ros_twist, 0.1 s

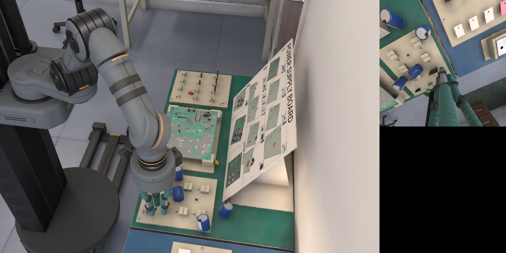R 488 -308 856, 0 0 -100, 28 -96 0, 20. Base. Camera 655 -861 1775, -10 67 -73, 99 15 0

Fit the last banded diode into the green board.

twist: {linear: {x: -0.011, y: 0.016, z: 0.008}, angular: {x: 0.00, y: 0.00, z: -0.71}}
gripper: {position: 0.019}
cmd_vel: {linear: {x: 0.000, y: 0.000}, angular: {z: 0.00}}
